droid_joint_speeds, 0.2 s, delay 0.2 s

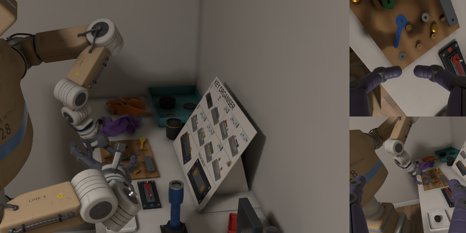R joints 78 51 -67 83 -56 70 153, 384 -163 1132, -30 95 -7, 91 26 -33, 126, tips 0 -74 146, 0 74 147. L joints 109 1 -126 133 -72 -21 26, 325 191 868, 36 16 -92, 91 -25 32, 16, tips 0 17 130, 0 -16 131. Torso joints 490. Base. Camera 587 -1134 1716, -4 90 -44, 100 6 3

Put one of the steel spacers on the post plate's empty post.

[0.00, 0.00, 0.00, 0.00, 0.00, 0.00, 0.00, 0.00, 0.000, 0.000, 0.000, 0.000, 0.000, 0.000, -0.02, -0.05, -0.01, -0.01, -0.02, 0.00, 0.03, 0.88, 0.000, 0.000, 0.000, 0.000, 0.000, 0.000, 0.000, 0.000, 0.000, 0.00]
